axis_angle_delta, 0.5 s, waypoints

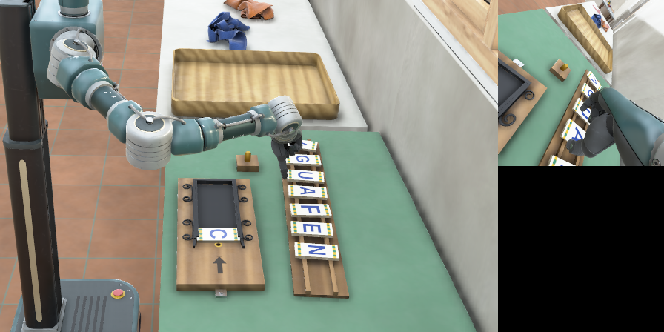R 584 -226 103, 20 -1 -98, 6 100 0, 39, tips 15 9 125, 15 83 125, 6 44 74, -10 41 66, -21 39 59. Base. Camera 312 -1788 1029, 10 86 -51, 99 -8 6

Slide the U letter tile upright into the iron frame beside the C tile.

position: 6.7 7.7 -1.4; rotation: -0.12 -0.99 -0.07 14.5; gripper: 3.9; thumb: 0.0 0.0 0.0; index: 0.0 0.0 0.0; middle: 0.0 0.0 0.0; ring: 0.0 0.0 0.0; little: 0.0 0.0 0.0
base: 0.0 0.0 0.0
